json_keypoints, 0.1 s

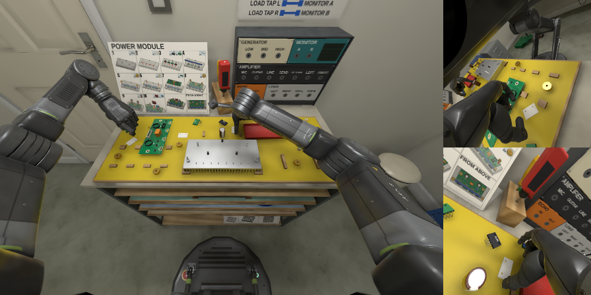R 624 -68 29, 5 -1 -100, 99 -12 5, 56, tips 15 -2 125, 15 95 125, 6 44 74, -10 40 66, -21 39 60. L 543 370 57, 0 0 -100, 56 83 0, 22, tips 16 -21 106, 17 -73 108, 6 -43 74, -10 -40 66, -21 -39 60. Base. Head 0 45. Camera 137 2 487, 61 0 -79, 0 -100 0
{"right": {"points": [618.0, -66.6, 148.6, 586.3, -62.9, 26.8, 662.0, -72.1, 30.8], "thumb": [15.1, -1.9, 124.8], "index": [15.1, 95.4, 125.3], "middle": [6.0, 43.6, 74.4], "ring": [-10.1, 40.3, 66.3], "little": [-20.8, 39.2, 59.7]}, "left": {"points": [542.3, 370.2, 176.7, 554.1, 387.2, 56.7, 530.9, 352.5, 56.7], "thumb": [16.5, -21.1, 105.9], "index": [16.6, -72.5, 107.6], "middle": [6.1, -43.3, 74.0], "ring": [-9.8, -40.2, 66.1], "little": [-21.2, -39.0, 59.8]}, "base": [0.0, 0.0, 0.000], "head": [0.000, 0.785]}

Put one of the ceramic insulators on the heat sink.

{"right": {"points": [615.1, -67.6, 154.4, 584.4, -63.5, 33.0, 655.7, -71.5, 36.0], "thumb": [15.2, -3.0, 124.8], "index": [15.1, 82.4, 114.3], "middle": [6.0, 43.5, 73.7], "ring": [-10.2, 40.4, 65.5], "little": [-21.3, 39.4, 59.5]}, "left": {"points": [542.3, 370.2, 176.8, 554.2, 387.2, 56.7, 530.9, 352.5, 56.8], "thumb": [16.3, -20.6, 106.2], "index": [16.4, -72.5, 107.6], "middle": [6.1, -43.3, 74.5], "ring": [-9.9, -40.5, 66.0], "little": [-20.9, -39.0, 60.0]}, "base": [0.1, -0.1, 0.000]}
